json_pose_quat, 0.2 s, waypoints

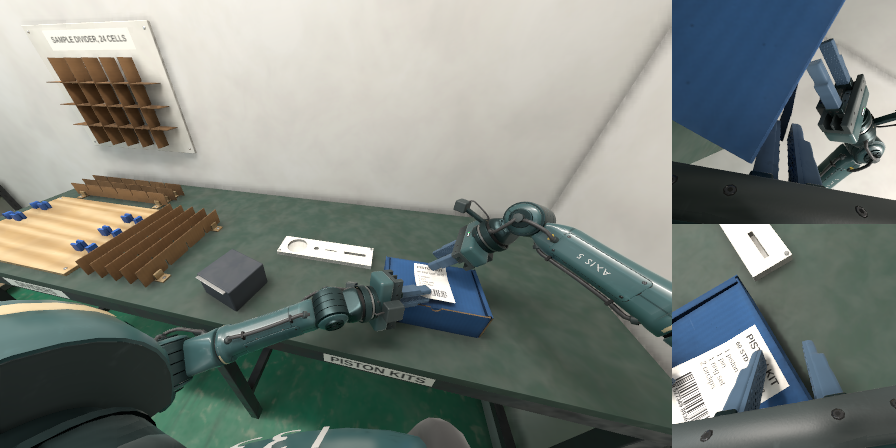R 585 -52 97, 14 57 -81, 98 -19 3, 39. L 464 -28 96, 60 -78 -15, 31 5 95, 10. Base. Head 22 36. Camera 111 33 499, 76 30 -58, 37 -93 0
{"right": {"position": [0.585, -0.052, 0.097], "rotation": [0.182, -0.731, -0.610, -0.246], "gripper": 0.039}, "left": {"position": [0.464, -0.028, 0.096], "rotation": [0.638, 0.679, 0.341, 0.124], "gripper": 0.010}, "base": [0.000, 0.000, 0.000], "head": [0.380, 0.620]}

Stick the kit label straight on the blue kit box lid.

{"right": {"position": [0.586, -0.052, 0.096]}, "left": {"rotation": [0.638, 0.679, 0.341, 0.123], "gripper": 0.012}}
